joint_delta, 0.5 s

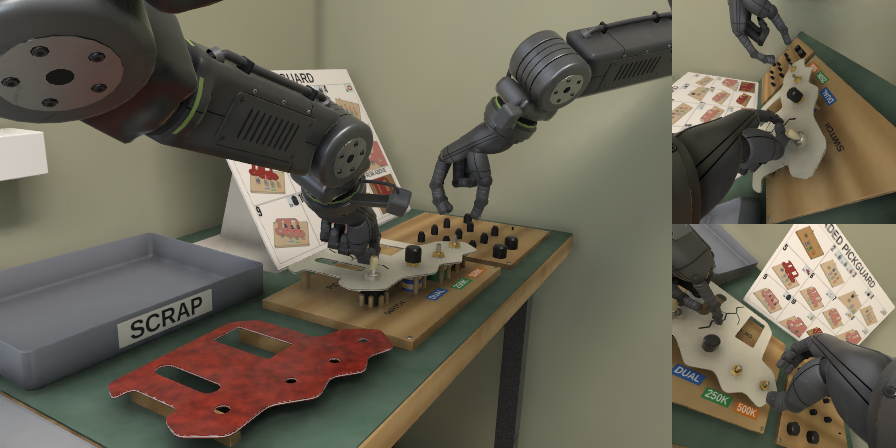R joints 58 48 -90 120 23 -67 74, 454 -124 86, 0 -1 -100, 98 19 0, 32, tips 12 17 105, 20 62 105, 5 62 105, -8 34 55, -18 33 50. L joints 53 42 -92 106 31 -37 26, 453 58 32, 14 2 -99, -55 83 -7, 0, tips 28 -66 79, 25 -96 100, 5 -33 54, -8 -32 50, -19 -32 46. Torso joints 850. Base. Camera -68 461 273, 78 -57 -26, -59 -81 1

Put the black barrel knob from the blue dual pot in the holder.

R479326479444453398568501t500501500i500500500m500500500r500500499l500500499 L508484484484516472489501t501500500i499532506m500500500r500500500l500500500 T499 B500500500
